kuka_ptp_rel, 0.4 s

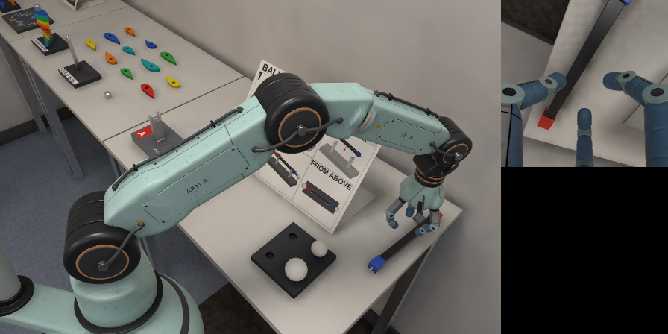R joints 61 52 62 7 63 -115, 299 -569 70, -1 0 -100, 63 77 0, 47, tips 0 -31 147, 27 16 147, -27 16 147. Torso joints 280. Base. Camera -358 -337 820, 70 16 -70, 23 -97 0

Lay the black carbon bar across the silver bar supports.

PTP_REL {A1 -0.07, A2 0.85, A3 -0.86, A4 0.00, A5 0.08, A6 -0.07}
